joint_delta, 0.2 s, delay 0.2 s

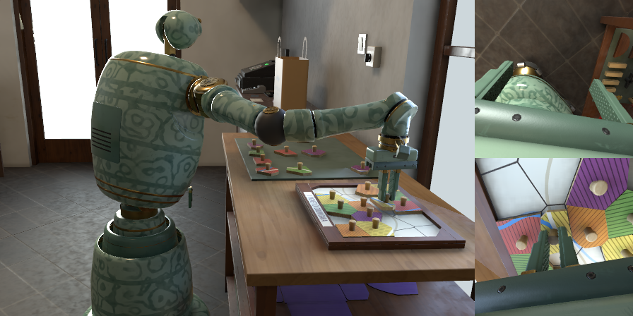R joints 126 110 -93 65 122 -125 123, 228 -770 856, 0 0 -100, -82 57 0, 14. L joints 0 -1 3 105 35 -107 71, 348 255 492, -1 0 -100, 65 -76 0, 110. Torso joints 169. Base. Camera -758 -1239 1243, 68 68 -28, 71 -70 2

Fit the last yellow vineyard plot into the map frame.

R505501475492487534475486 L500500500500500500500500 B500500500
